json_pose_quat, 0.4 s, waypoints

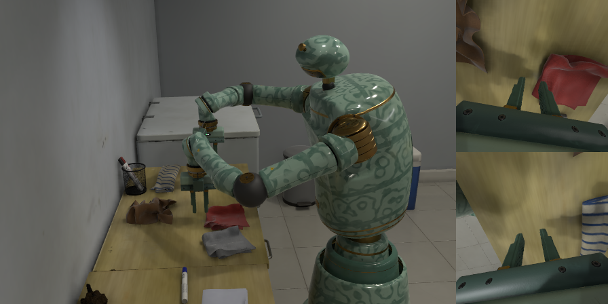R 519 -193 864, -1 -1 -100, 100 -1 -1, 30. L 552 67 796, -1 0 -100, -100 0 1, 26. Base. Camera 497 1508 1482, -3 -94 -33, -100 4 -3
{"right": {"position": [0.519, -0.193, 0.864], "rotation": [0.002, 0.710, 0.704, -0.006], "gripper": 0.030}, "left": {"position": [0.552, 0.067, 0.796], "rotation": [0.003, 0.708, -0.706, -0.004], "gripper": 0.026}, "base": [0.000, 0.000, 0.000]}

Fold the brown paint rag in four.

{"left": {"position": [0.568, 0.072, 0.829], "gripper": 0.032}}
